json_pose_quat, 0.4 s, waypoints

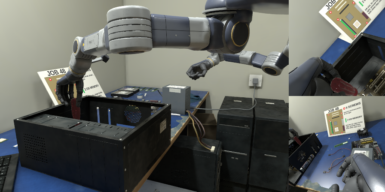R 564 -64 215, -59 58 -56, 74 67 -9, 8, tips 18 30 106, 18 64 108, 7 43 74, -10 40 66, -21 40 59. L 455 583 187, 2 1 -100, -91 -41 -2, 23, tips 15 -28 125, 20 -68 126, 4 -64 125, -13 -59 121, -28 -61 109. Base. Camera -421 692 411, 88 -40 -24, -42 -91 -2
{"right": {"position": [0.564, -0.064, 0.215], "rotation": [0.442, -0.377, -0.800, -0.152], "gripper": 0.008, "thumb": [0.018, 0.030, 0.106], "index": [0.018, 0.064, 0.108], "middle": [0.007, 0.043, 0.074], "ring": [-0.010, 0.040, 0.066], "little": [-0.021, 0.040, 0.059]}, "left": {"position": [0.455, 0.583, 0.187], "rotation": [0.009, -0.840, 0.542, -0.006], "gripper": 0.023, "thumb": [0.015, -0.028, 0.125], "index": [0.020, -0.068, 0.126], "middle": [0.004, -0.064, 0.125], "ring": [-0.013, -0.059, 0.121], "little": [-0.028, -0.061, 0.109]}, "base": [0.000, 0.000, 0.000]}

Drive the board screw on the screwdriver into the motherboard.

{"right": {"position": [0.565, -0.063, 0.215], "thumb": [0.018, 0.030, 0.107], "index": [0.018, 0.063, 0.108], "middle": [0.007, 0.043, 0.075], "ring": [-0.010, 0.040, 0.065], "little": [-0.022, 0.040, 0.059]}, "left": {"position": [0.457, 0.586, 0.186], "rotation": [0.010, -0.652, 0.758, -0.011], "gripper": 0.007, "thumb": [0.019, -0.056, 0.115], "index": [0.020, -0.045, 0.118], "middle": [0.005, -0.059, 0.123], "ring": [-0.013, -0.060, 0.121], "little": [-0.028, -0.062, 0.109]}}
